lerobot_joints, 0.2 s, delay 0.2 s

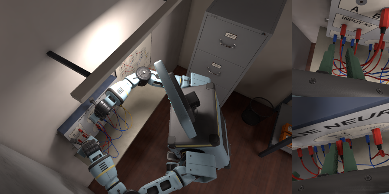R joints 133 1 -96 63 -99 84 -91, 652 11 294, 45 -8 -89, -42 -90 -13, 11. L joints 119 38 -81 84 -98 67 -157, 675 174 262, 47 -30 -83, -42 -90 9, 22. Torso joints 399. Base. Camera 279 482 1346, 6 -54 -84, -99 -13 1
{"right_j1.pos": 133.2, "right_j2.pos": 0.9, "right_j3.pos": -96.1, "right_j4.pos": 62.8, "right_j5.pos": -99.2, "right_j6.pos": 83.7, "right_j7.pos": -91.0, "right_grip.pos": 10, "left_j1.pos": 118.9, "left_j2.pos": 38.0, "left_j3.pos": -81.4, "left_j4.pos": 83.8, "left_j5.pos": -97.9, "left_j6.pos": 66.6, "left_j7.pos": -156.6, "left_grip.pos": 20, "t1.pos": 399.2, "forward.pos": 0.0, "left.pos": 0.0, "turn_left.pos": 0.0}

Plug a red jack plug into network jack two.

{"right_j1.pos": 132.7, "right_j2.pos": 0.5, "right_j3.pos": -96.3, "right_j4.pos": 59.2, "right_j5.pos": -99.5, "right_j6.pos": 83.0, "right_j7.pos": -93.8, "right_grip.pos": 0, "left_j1.pos": 118.8, "left_j2.pos": 37.7, "left_j3.pos": -81.4, "left_j4.pos": 83.3, "left_j5.pos": -97.8, "left_j6.pos": 66.5, "left_j7.pos": -156.9, "left_grip.pos": 20, "t1.pos": 399.2, "forward.pos": 0.1, "left.pos": 0.0, "turn_left.pos": 0.0}
